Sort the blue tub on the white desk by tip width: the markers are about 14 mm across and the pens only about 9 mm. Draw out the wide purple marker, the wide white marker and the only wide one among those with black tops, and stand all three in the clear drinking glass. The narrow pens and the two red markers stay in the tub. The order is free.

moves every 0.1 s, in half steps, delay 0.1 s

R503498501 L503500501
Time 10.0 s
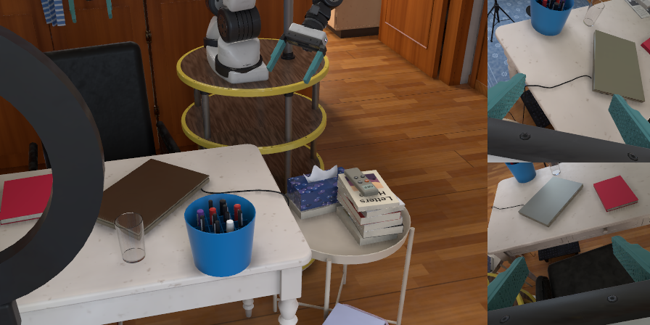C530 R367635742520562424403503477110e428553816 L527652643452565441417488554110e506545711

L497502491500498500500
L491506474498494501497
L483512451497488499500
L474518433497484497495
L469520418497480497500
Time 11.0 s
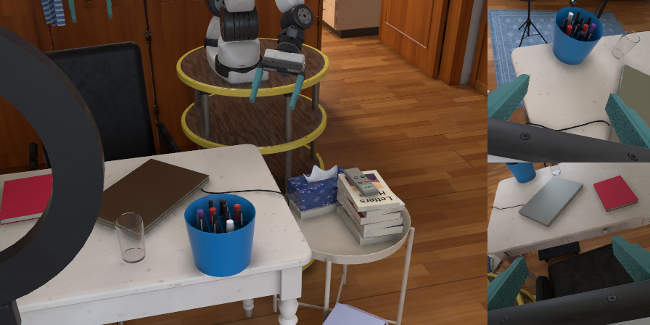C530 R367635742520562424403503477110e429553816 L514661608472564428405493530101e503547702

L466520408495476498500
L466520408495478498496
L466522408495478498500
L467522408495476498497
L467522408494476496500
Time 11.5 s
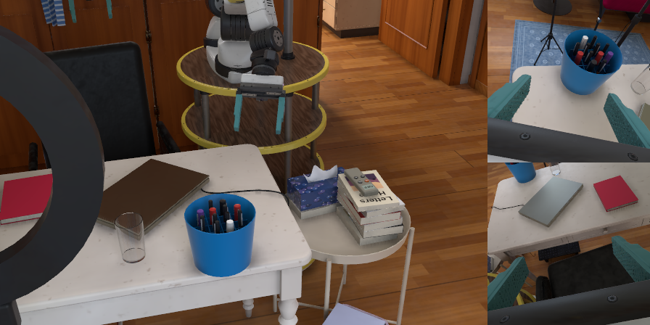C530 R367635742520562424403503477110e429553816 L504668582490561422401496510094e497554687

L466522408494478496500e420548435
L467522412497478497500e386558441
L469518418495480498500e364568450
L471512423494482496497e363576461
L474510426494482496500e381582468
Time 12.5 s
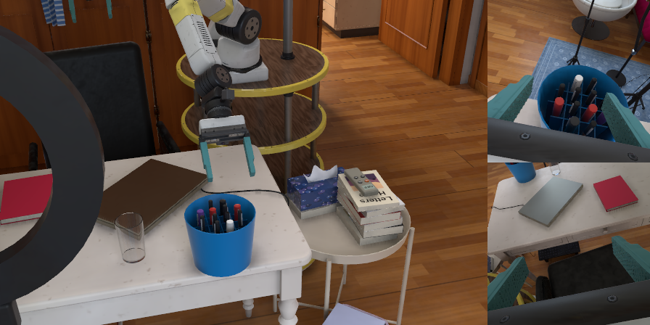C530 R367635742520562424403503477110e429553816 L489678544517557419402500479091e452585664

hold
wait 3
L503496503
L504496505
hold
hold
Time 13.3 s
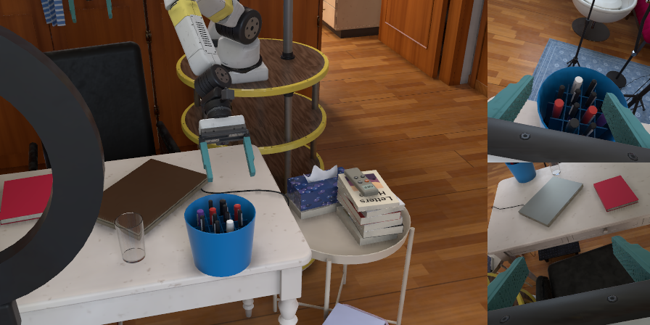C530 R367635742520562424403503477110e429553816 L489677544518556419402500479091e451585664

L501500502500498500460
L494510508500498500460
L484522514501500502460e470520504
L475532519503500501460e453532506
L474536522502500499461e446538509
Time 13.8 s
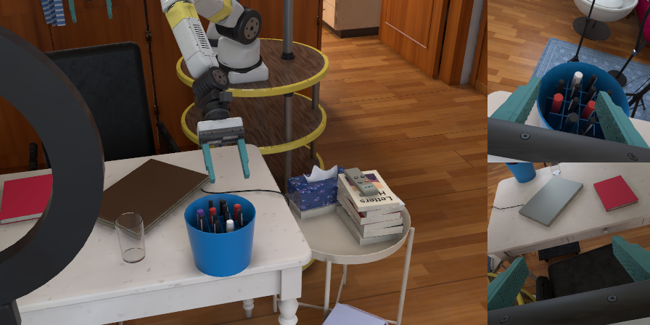C530 R367635742520562424403503477110e429553816 L487680546518557420402500478061e448588664

L477530519e457534509
L486520514501500502500e470524506
L494508508
hold
hold
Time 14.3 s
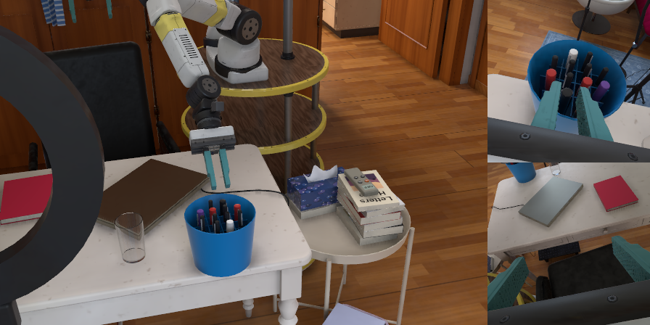C530 R367635742520562424403503477110e429553816 L482688549518558420402500478022e439595666

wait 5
L499498503
hold
hold
hold
L504506492
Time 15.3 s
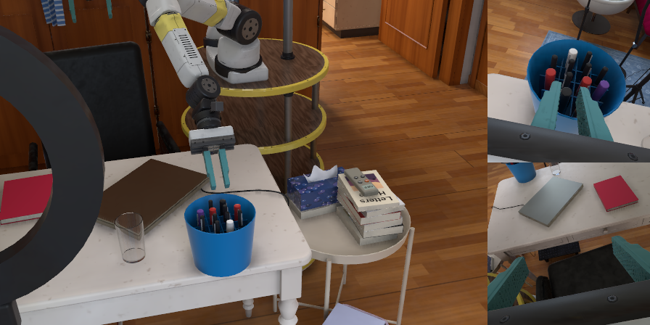C530 R367635742520562424403503477110e429553816 L482688550518558420402499478022e439595666

L505516483e491534486
L507524478e488544483
L507524478499500498500e492542484
L507518483e495534487
L504512488500500500500e497526491
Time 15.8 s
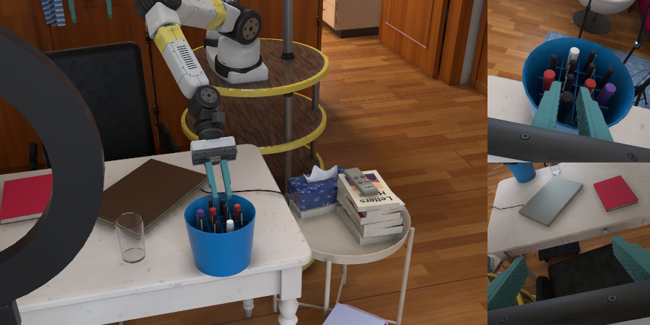C530 R367635741520562424403503477110e429553816 L483693544518558420402500478022e438602662

L504504494e496516495
hold
hold
L501498504500500500478
hold
hold
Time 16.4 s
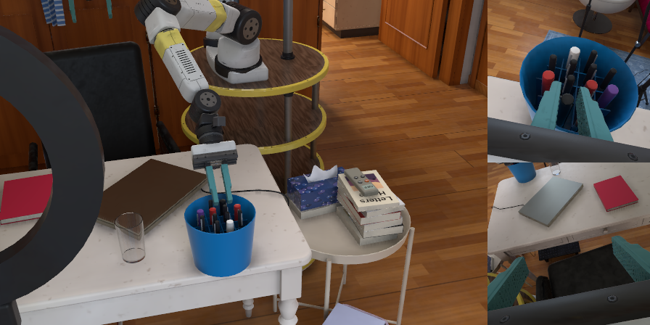C530 R367635742520562424403503477110e429553816 L483695543518558421402500478022e437606661

hold
hold
hold
L501478502
L501454502e502472512
L501432502
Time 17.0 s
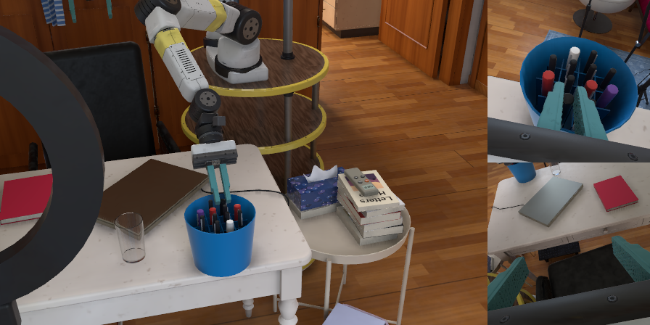C530 R367635741520562424403503477110e429553816 L483693543518558421402500478015e438604662

L501416502
L501404502
L501398502
L499400503
L494410502
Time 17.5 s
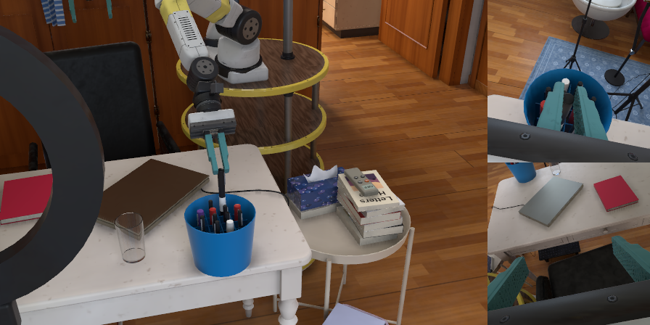C530 R367635742520562424403503477110e429553816 L483670543518558421402500478015e447584668

L475432502
L454456501501500497500
L430480499502500493500
L413496501501500491500
L411502502500500494500
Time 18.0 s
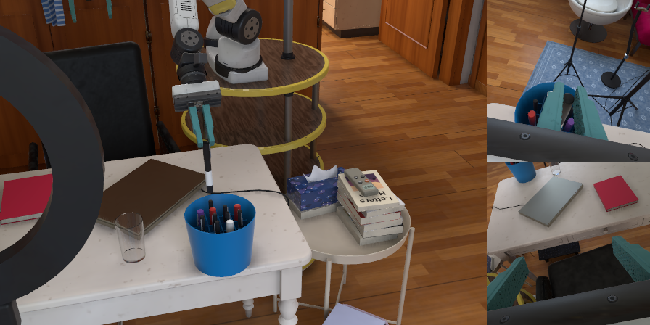C530 R367635742520562424403503477110e429553816 L473654542519558421402503478015e456572673

L422502502500500494500
L441502502501500496500
L460502501501500497500
L482498502
hold
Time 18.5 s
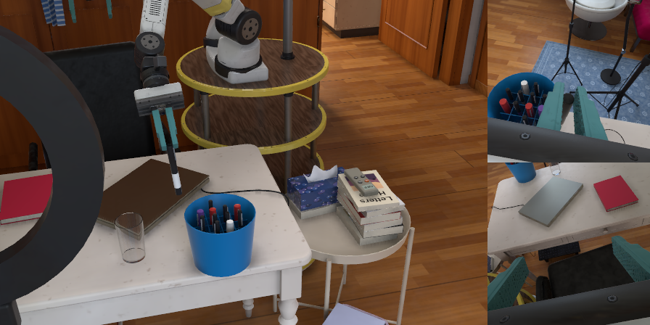C530 R367635741520562424403503477110e429553816 L454656542523558422403509478015e448577674

hold
hold
L484498497499500498500
L463498490
L442498485501500496500
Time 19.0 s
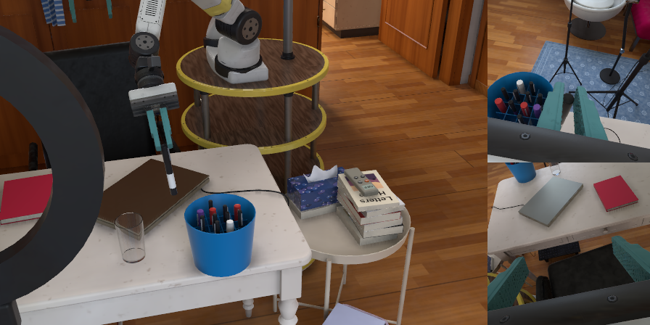C530 R367635742520562424403503477110e429553816 L450656542523558422403509478015e448577674

L427498479501500496500
L415498475500500494500e470558475
L410500474500500494500e465568472
R501500504 L421516479501500496500e469574471
L439534483501502496500
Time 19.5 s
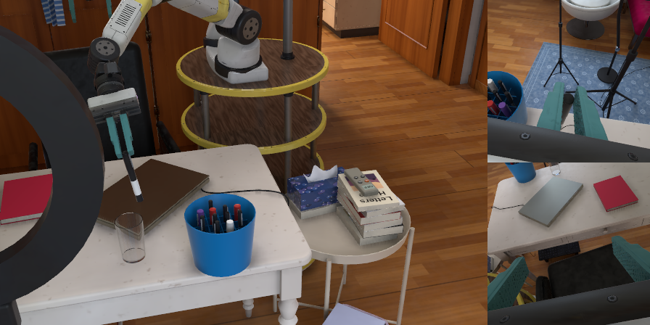C530 R367635741520562424403503477110e429553816 L428657535527558423404515478015e442590667

L461556491
L482574496
L493584498498500501500
L498586501
L501576502
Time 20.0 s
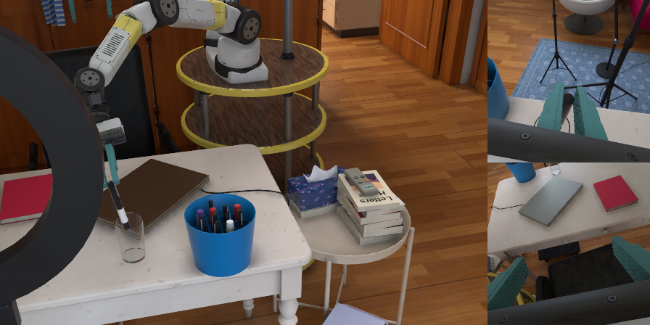C530 R367635742520562424403503477110e429553816 L420676532527557423404517478015e436607662

L501562504
L501546504
L501534504
L501524502
L503520501500500500510
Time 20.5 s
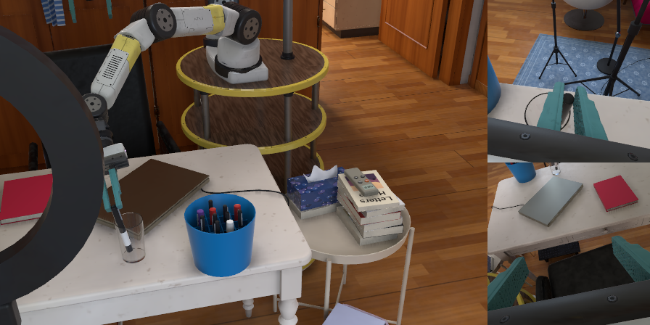C530 R367635742520562424403503477110e429553816 L419691532527557422404517479015e433617660

L501510504500500500506
hold
hold
hold
L503498501
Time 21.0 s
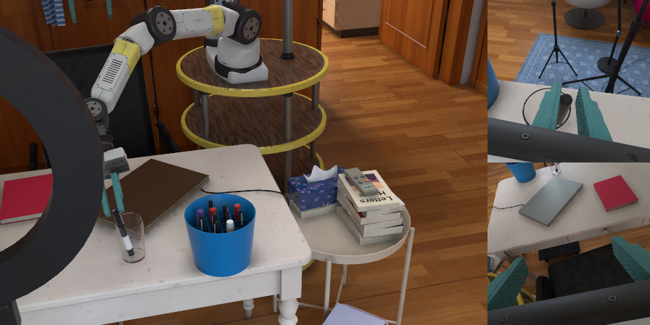C530 R367635742520562424403503477110e429553816 L419694532527557422404517479021e433619660

hold
hold
hold
hold
hold
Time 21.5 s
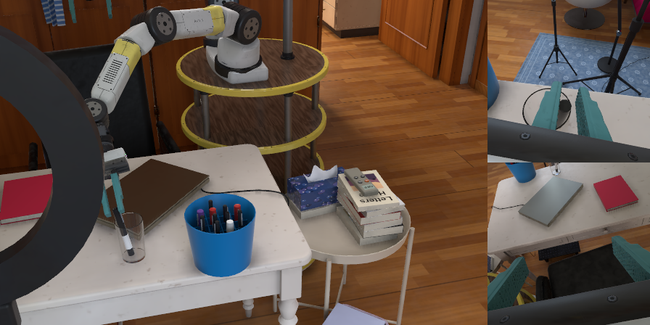C530 R367635742520562424403503477110e429553816 L419694532527557423404517478021e433619659

L496478514e489488512
L492460524e485468522
L495452529
L507456527
L530468519499500504500
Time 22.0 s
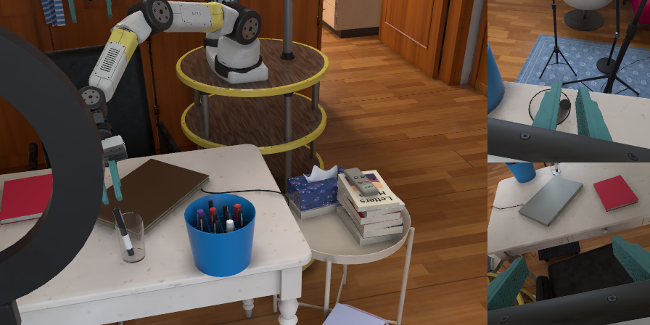C530 R367635742520562424403503477110e429553816 L418686537527557422404517479021e431612664

L557484512498500507500
L580494510496500508500
L596496508496500508500
L605498508497500510500
L606498507497500510500
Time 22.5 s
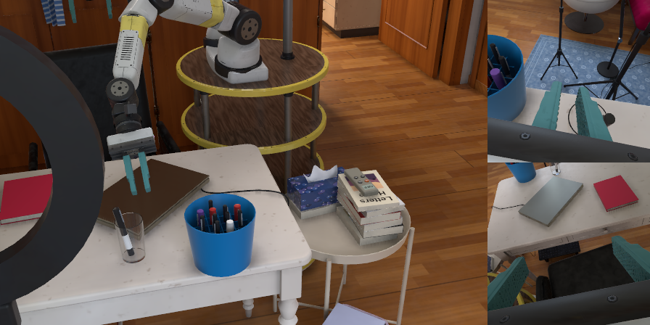C530 R367635742520562424403503477110e429553816 L438683539523557421403509479021e432600668

L607498509497500510500
L603498508497500510500
L585502506498498507500e495518493
L566508502498498505500e504520486
L543516495e501526485
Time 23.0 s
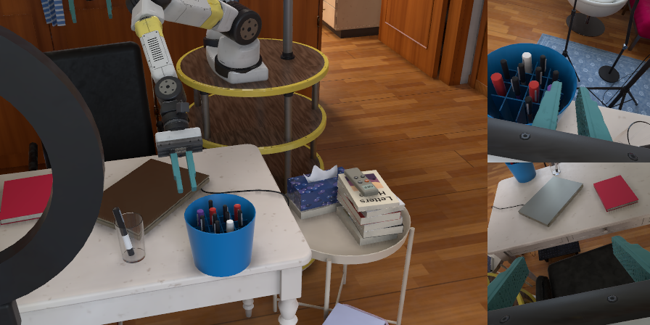C530 R367635742520562424403503477110e429553816 L464684540518557420402501478021e430602669

L521522493e499530485
L507514495e499520492
L502502499500500500500e499506498
hold
hold
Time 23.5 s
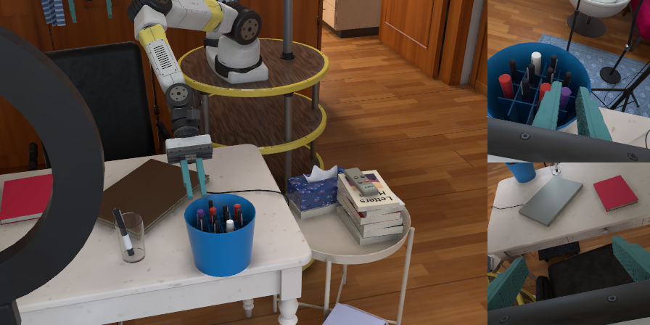C530 R367635742520562424403503477110e429553816 L468688539518557420402500478021e430607666

L504506494
L507518483
L507524478
L507522478
L504518482
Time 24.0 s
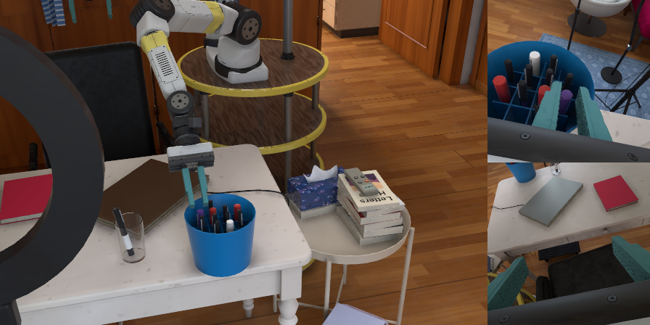C530 R367635742520562424403503477110e429553816 L469692535518557420402500478021e433610663

L504512488
L502504495
hold
hold
L501498504500500500479
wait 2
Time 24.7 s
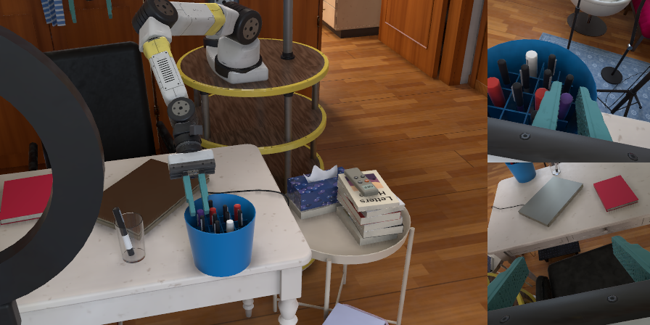C530 R367635742520562424403503477110e429553816 L470695532518557420402500478021e435613660

hold
hold
hold
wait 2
L503478501
L503456501
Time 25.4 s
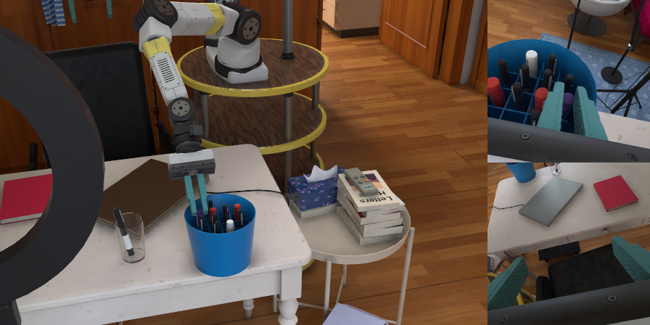C530 R367635742520562424403503477110e429553816 L470695532518557420402500478015e435613660

L501434504
L499418504
L501404502
L501398502
L501400502
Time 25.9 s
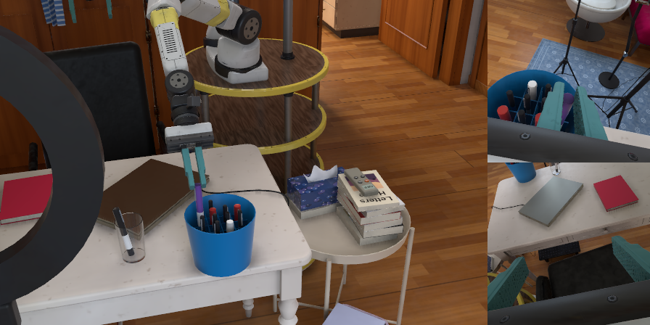C530 R367635742520562424403503477110e429553816 L470673532518556420402500478015e444594662

L494408502
L475428502
L455454503
L430478501
L413494501
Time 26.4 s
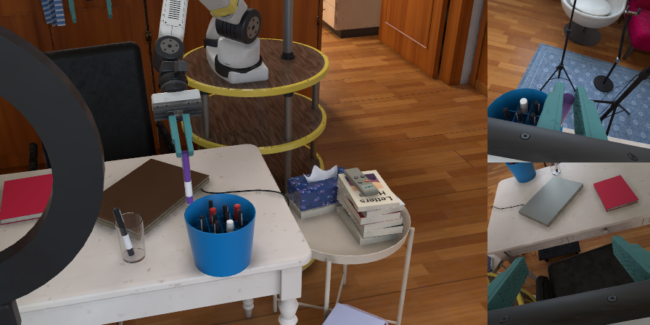C530 R367635742520562424403503477110e429553816 L462654532518557420402500478015e460578666

L403502502
L401502503
L410502502
L420500503
L442500504
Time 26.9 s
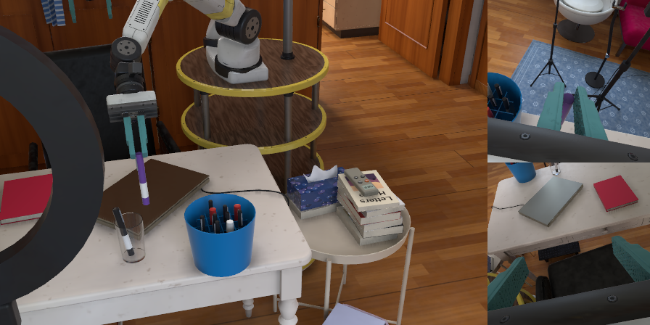C530 R367635742520562424403503477110e429553816 L436655532518557420402500478015e452584665

L463500503
L482498502
hold
hold
hold
hold
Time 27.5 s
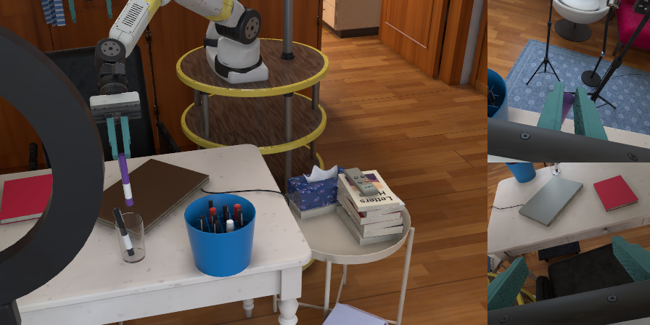C530 R367635742520562424403503477110e429553816 L429656532518557420402500478015e448588664

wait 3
L503516503
L503538503
L503560501
L501574502e468544492
L503582501
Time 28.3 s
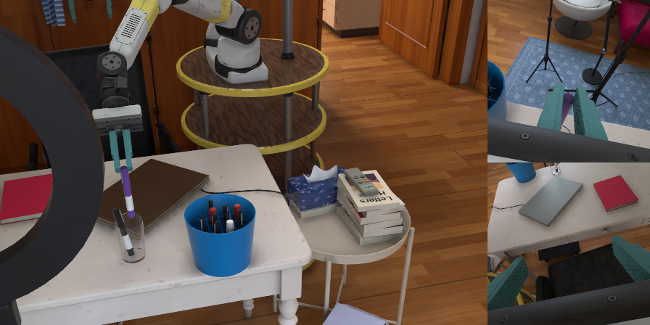C530 R367635742520562424403503477110e429553816 L429666532518557420402500478015e446592663

L503586503
L503576503
L503562501
L501546502
L501534504
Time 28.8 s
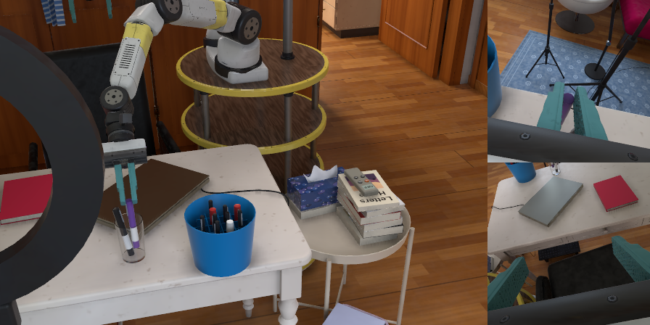C530 R367635742520562424403503477110e429553816 L429687532518557420402500478015e438605661

L501524504
L501520504500502500510
L501510502500500500507
hold
hold
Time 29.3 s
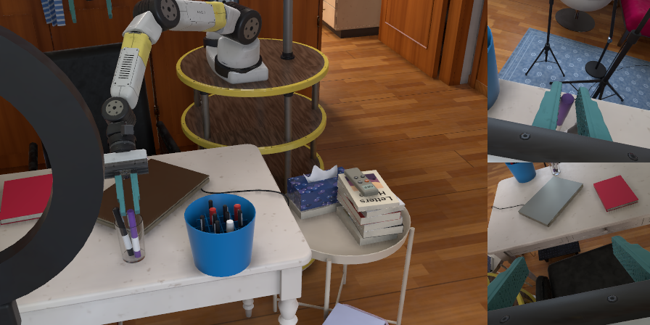C530 R367635742520562424403503477110e429553816 L429693532518557420402500478025e436610660

hold
hold
hold
hold
L500482513
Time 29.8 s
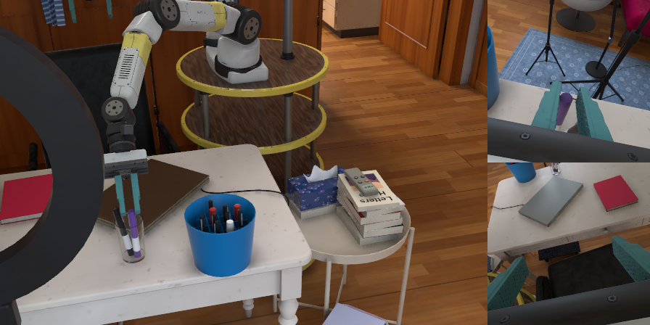C530 R367635742520562424403503477110e429553816 L429693532518557420402500478022e436610660

L497464522498502501500
L499454528
L509456526
L531468515
L552482503
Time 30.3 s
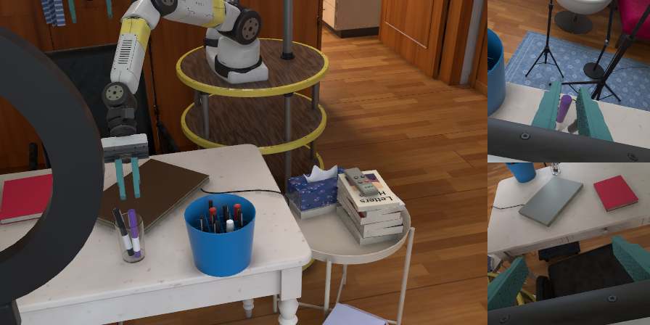C530 R367635742520562424403503477110e429553816 L430684537517556419402500479022e435601665

L575494495
L592496491
L600498490
L602498489
L602498488e488536489
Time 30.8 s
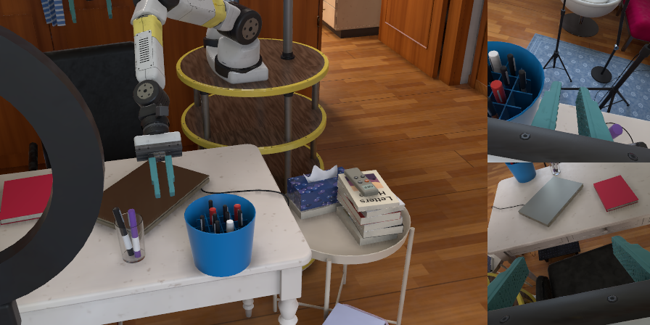C530 R367635742520562424403503477110e429553816 L453683534517556419402500479022e436599665

L602498488e495540485
L600498490497500499500e505536479
L596500490e515530476
L579504489e519530474
L562510489e517530477
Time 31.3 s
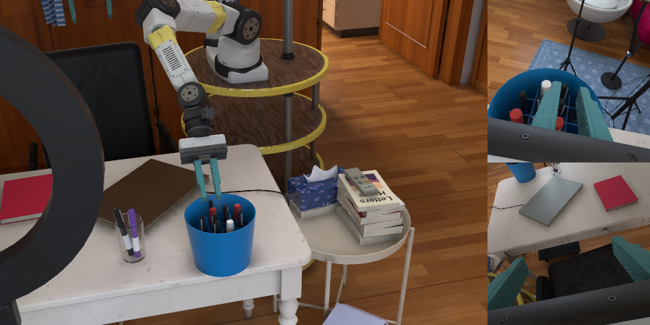C530 R367635742520562424403503477110e429553816 L480684530517556419402500479022e437608660

L537516489
L518520490
L507512495
hold
hold
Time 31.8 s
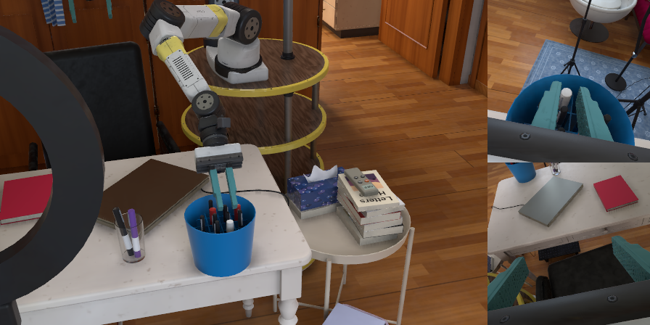C530 R367635742520562424403503477110e429553816 L487688527518556419402500479022e440615656

hold
hold
L501498502
hold
L499498503
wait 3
L504506494498498501500
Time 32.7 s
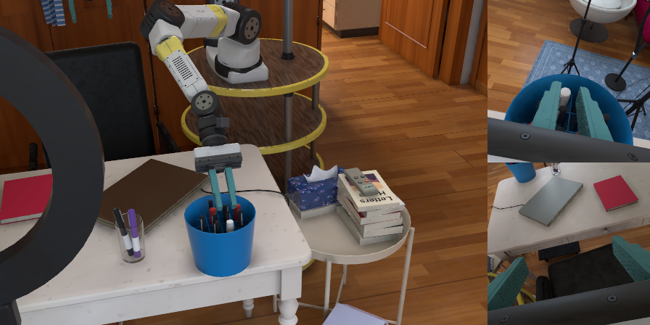C530 R367635742520562424403503477110e429553816 L486688527518555419402500479022e440615656

L507516485
L507522478
L509522478
L507518483
L504512488
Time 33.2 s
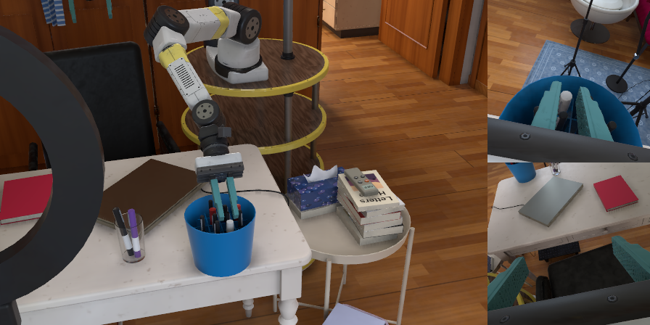C530 R367635742520562424403503477110e429553816 L488693523518555418402500478022e444619652

L502504495
hold
hold
L501498502500500500478
hold
hold
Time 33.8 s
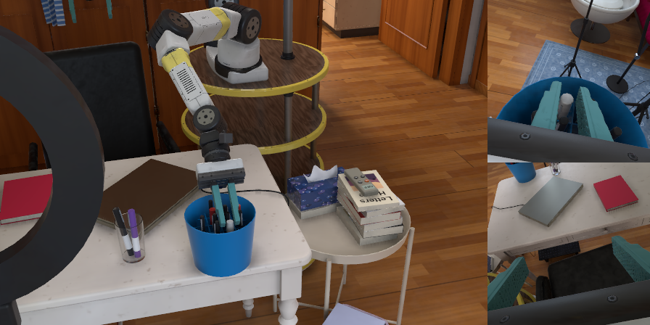C530 R367635742520562424403503477110e429553816 L488695521518555419402500478022e446621651

L501498504
hold
hold
hold
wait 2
Le511486496
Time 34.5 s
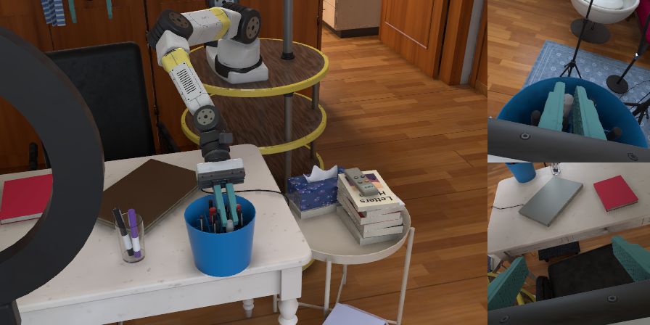C530 R367635742520562424403503477110e429553816 L488695521518555418402500478013e446621651

hold
L501488504e518474498
L501470504e522458501
L503446503e529440505
L501426504503500501500e545418507
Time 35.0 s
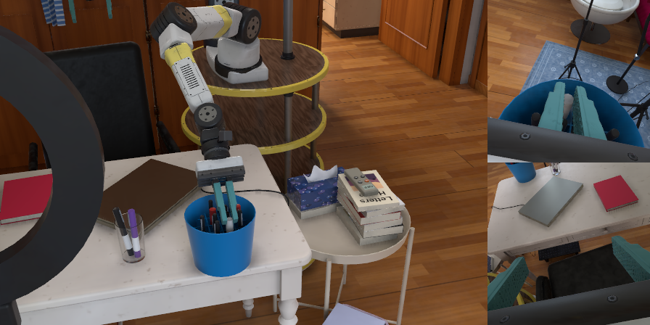C530 R367635742520562424403503477110e429553816 L488692521518555418402500478013e449615650

L501414504e567402510
L503410503e593398512
L501406504e607406515
L498402505e604422518
L487412507e574444518
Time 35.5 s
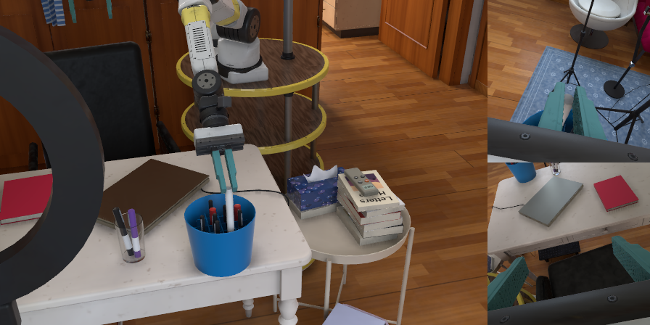C530 R367635742520562424403503477110e429553816 L488669521519555419403500478013e469590654

L470434511e529466517
L448462516e493480515
L425484522e465490515
L412496527e450496515
L406500529e446500515
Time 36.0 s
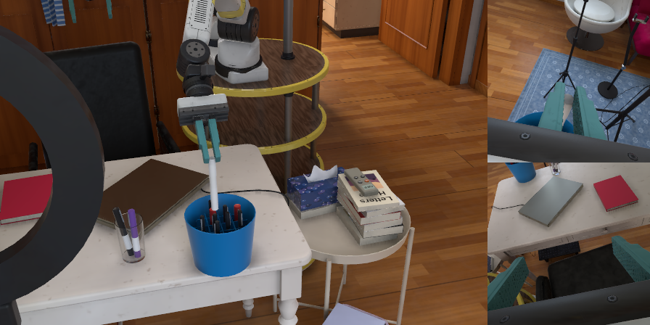C530 R367635742520562424403503477110e428553816 L477654524518556419402500478013e475580659

L404502529e450502514
L404502529
L404500528
L404500528
L408500528
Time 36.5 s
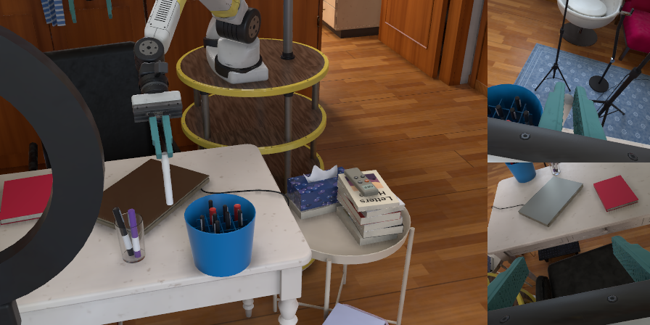C530 R367635742520562424403503477110e429553816 L450655531518556419402500478013e462580663

L416500527
L431500522
L450498515
L470498511
L487498507
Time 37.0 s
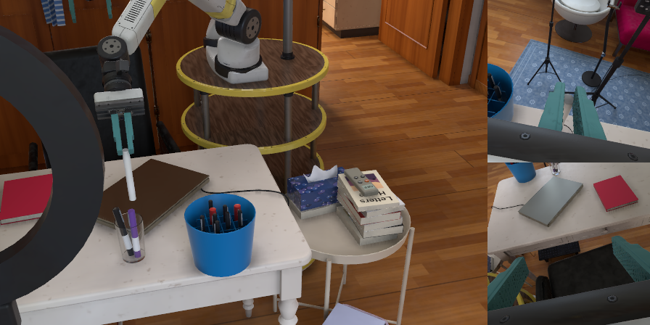C530 R367635742520562424403503477110e429553816 L429655537518556419402500478013e453583665

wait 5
L503496503
hold
L503496503
hold
hold
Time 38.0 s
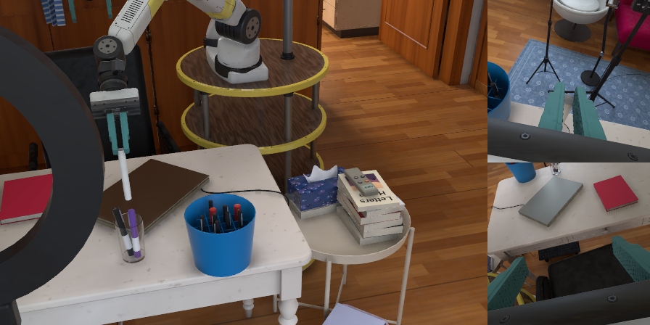C530 R367635742520562424403503477110e429553816 L427655538518556419402500478013e452583665

L503516501
L503538501
L503558501
L501574502
L504584501497502499500
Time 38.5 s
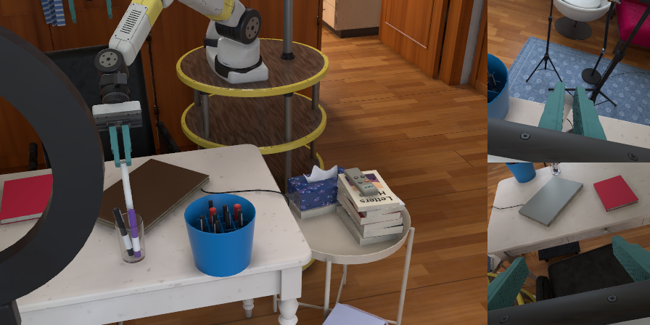C530 R367635742520562424403503477110e429553816 L427666537518556419402500478013e450587664

L503586503
L503576503
L503564501
L503546501
L503532503
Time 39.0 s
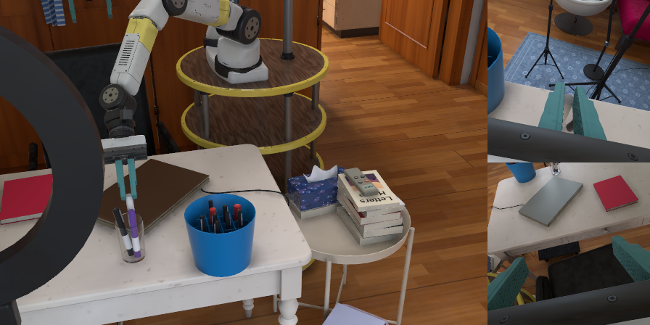C530 R367635742520562424403503477110e429553816 L428688537518555419402500479013e443599661

L503524503
L501522502500500500510
L501512502500500500509
hold
hold
